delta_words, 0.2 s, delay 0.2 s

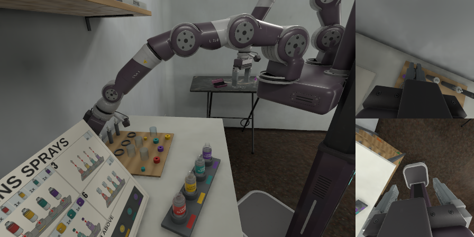R 336 266 975, 0 100 0, 80 0 60, 94. L -340 356 555, -58 82 -5, -9 0 100, 7. Base. Camera 1284, -1 44 90, 100 3 0

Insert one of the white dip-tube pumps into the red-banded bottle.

R right 0 tipaway 0 L right 8 up 72 near 6 tipaway 0 close 1 B500500500
